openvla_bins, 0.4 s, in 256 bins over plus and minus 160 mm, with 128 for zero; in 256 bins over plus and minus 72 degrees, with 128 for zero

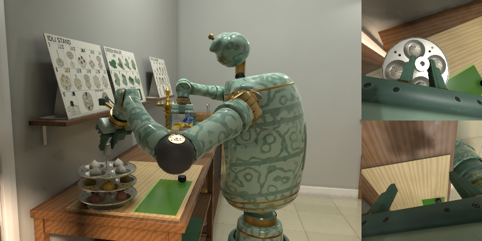R 6 39 1585, -4 100 -3, 99 4 -13, 110. L -251 86 1057, -44 69 58, 74 -9 67, 27. Base. Camera 448, 1 -99 -14

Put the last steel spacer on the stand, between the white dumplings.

128 128 128 128 128 128 254 128 132 129 128 128 128 1 128 128 128
